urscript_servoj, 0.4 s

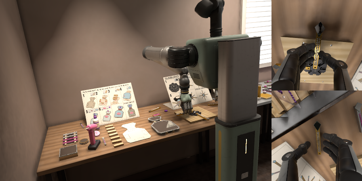R joints 97 61 -125 114 -62 -8 -16, 427 -337 56, 0 0 -100, -91 41 0, 33, tips 0 -27 145, 23 25 147, 0 25 147, -23 25 147. L joints 96 9 -125 122 -58 -12 19, 331 42 48, -1 0 -100, 100 1 -1, 8, tips 0 14 143, 23 -12 145, 0 -12 145, -23 -13 145. Torso joints 758. Base. Camera -875 784 605, 93 -28 -25, -31 -94 -10
servoj([1.6987, 1.0638, -2.1742, 1.9943, -1.0883, -0.1394, -0.2710]) # right
rq_move(187) # right
set_thumb([0.000, -0.027, 0.145]) # right
set_index([0.023, 0.025, 0.147]) # right
set_middle([0.000, 0.025, 0.147]) # right
set_ring([-0.023, 0.025, 0.147]) # right
servoj([1.6786, 0.1533, -2.1773, 2.1307, -1.0041, -0.2025, 0.3269]) # left
rq_move(238) # left
set_thumb([0.000, 0.014, 0.143]) # left
set_index([0.023, -0.012, 0.145]) # left
set_middle([0.000, -0.012, 0.145]) # left
set_ring([-0.023, -0.013, 0.145]) # left
set_torso([0.758])
set_base([0.000, 0.000, 0.0000])

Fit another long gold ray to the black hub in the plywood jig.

set_thumb([0.000, -0.026, 0.145]) # right
servoj([1.6620, 0.1300, -2.1838, 2.1047, -1.0154, -0.2021, 0.3447]) # left
rq_move(255) # left
set_thumb([0.000, -0.006, 0.134]) # left
set_index([0.023, 0.001, 0.140]) # left
set_middle([0.000, 0.000, 0.140]) # left
set_ring([-0.023, -0.002, 0.141]) # left
